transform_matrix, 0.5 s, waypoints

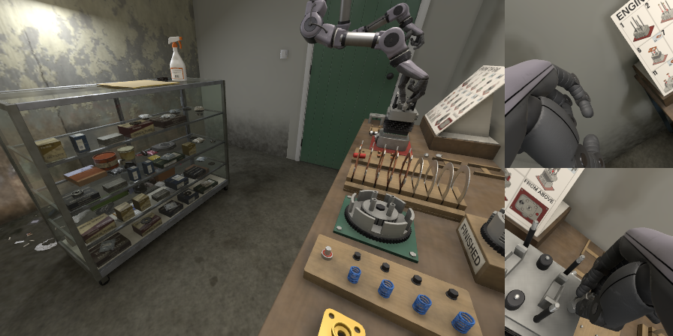R 439 -357 1011, 0 1 -100, 100 3 0, 1, tips 14 38 124, 21 54 125, 5 54 124, -12 43 56, -28 40 51. L 430 316 1197, 0 0 -100, -100 0 0, 10, tips 16 -29 108, 22 -64 110, 5 -44 74, -11 -40 66, -27 -38 59. Base. Camera 360 -1369 1143, -45 76 -46, 86 51 1
right matrix: -0.031 1.000 -0.003 0.439 0.999 0.031 0.012 -0.357 0.012 -0.002 -1.000 1.011; gripper: 0.001; thumb: 0.014 0.038 0.124; index: 0.021 0.054 0.125; middle: 0.005 0.054 0.124; ring: -0.012 0.043 0.056; little: -0.028 0.040 0.051
left matrix: 0.001 -1.000 -0.001 0.430 -1.000 -0.001 -0.003 0.316 0.003 0.001 -1.000 1.197; gripper: 0.010; thumb: 0.016 -0.029 0.108; index: 0.022 -0.064 0.110; middle: 0.005 -0.044 0.074; ring: -0.011 -0.040 0.066; little: -0.027 -0.038 0.059
base: 0.000 0.000 0.000

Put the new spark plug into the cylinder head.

right matrix: 0.902 0.431 0.003 0.440 0.431 -0.902 0.006 -0.357 0.005 -0.004 -1.000 1.011; gripper: 0.000; thumb: 0.018 0.058 0.116; index: 0.020 0.041 0.120; middle: 0.005 0.046 0.121; little: -0.027 0.040 0.051
left matrix: 0.001 -1.000 0.000 0.430 -1.000 -0.001 -0.003 0.316 0.003 0.000 -1.000 1.197; thumb: 0.015 -0.028 0.108; index: 0.023 -0.063 0.109
